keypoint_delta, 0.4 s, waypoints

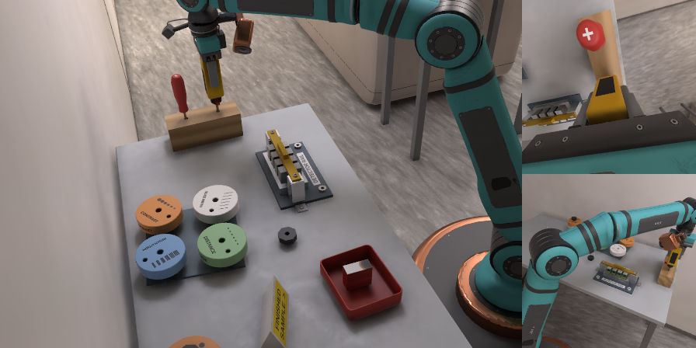R -181 661 1197, 0 100 0, -28 0 96, 42. Camera 1672, -6 63 77, 100 9 0

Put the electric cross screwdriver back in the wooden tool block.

R499502500507499477494499523
